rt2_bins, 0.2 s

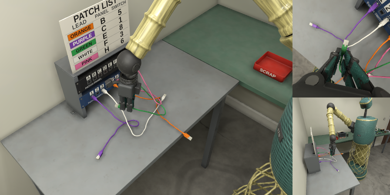R 733 -161 157, 9 -1 -100, -8 -100 0, 12. Base. Camera 496 615 1029, 14 -68 -72, -98 -18 -2

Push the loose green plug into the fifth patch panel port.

0 133 106 141 130 128 81 255 128 128 128
